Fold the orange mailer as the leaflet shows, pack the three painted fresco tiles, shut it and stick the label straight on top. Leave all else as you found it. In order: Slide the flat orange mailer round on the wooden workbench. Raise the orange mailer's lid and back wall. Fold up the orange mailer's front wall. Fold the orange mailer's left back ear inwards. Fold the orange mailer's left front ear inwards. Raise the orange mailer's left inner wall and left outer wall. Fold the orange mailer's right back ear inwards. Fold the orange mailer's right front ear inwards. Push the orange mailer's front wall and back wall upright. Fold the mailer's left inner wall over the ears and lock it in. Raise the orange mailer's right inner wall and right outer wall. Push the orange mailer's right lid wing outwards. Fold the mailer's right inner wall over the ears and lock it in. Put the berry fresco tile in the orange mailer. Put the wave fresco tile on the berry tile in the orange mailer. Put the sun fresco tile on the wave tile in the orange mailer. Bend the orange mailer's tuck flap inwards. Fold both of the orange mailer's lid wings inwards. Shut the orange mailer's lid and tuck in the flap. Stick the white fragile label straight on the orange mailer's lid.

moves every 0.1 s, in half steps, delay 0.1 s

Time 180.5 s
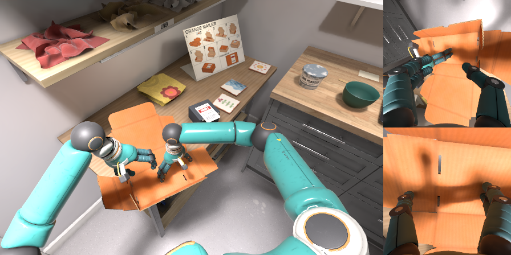C550 R488695354499600500419500442126t500425646i512574646m488574646e563628345 L466651331534592518411537474058t500538646i512464646m488463646e412632264

R521488504494510498500 L501516513499512512500
R547456512486522500500i500496501m500496501 L503540528501530527500t500501500i500498500m500498500
R567450518475536505500t500512504i500489503m500489503 L504558537503538536500
R575474517467548509500t500532506i500475505m500475505e580486496 L502572533502538537500
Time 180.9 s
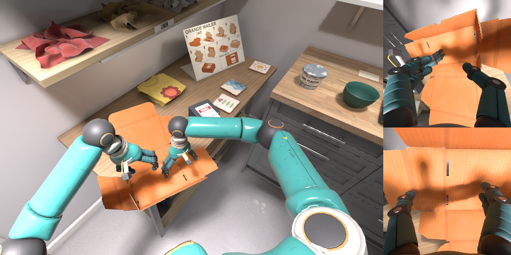C550 R493691355499600495414497448126t500427646i512571647m488572647e568626345 L466655334527595515406529484059t500539645i512463646m488463646e414630267

R580494517463554509500t500502499i500499499m500499499 L495584526500532532500
R576496520460554509500t500505500i500495500m500495500 L492590519500524524500
R573498525462554510500t500484495i500510496m500510496 L491590513502516516500
R569500530462554510500t500498498i500501499m500501499 L492586512502508508500
